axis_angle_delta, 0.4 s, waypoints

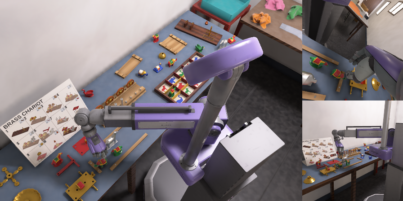R 254 481 158, 0 6 -100, -100 -9 0, 26, tips 15 27 122, 24 68 123, 7 68 123, -8 31 78, -18 32 70. Base. Camera -303 625 1405, 45 -35 -82, -55 -83 5

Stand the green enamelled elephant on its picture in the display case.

position: 0.0 0.0 -1.5; rotation: -0.70 0.49 0.52 0.6; gripper: 2.7; thumb: 0.0 -0.1 -0.1; middle: 0.0 0.1 0.0; ring: -0.1 0.0 -0.1; little: 0.1 0.0 0.0
base: 0.0 0.0 0.0
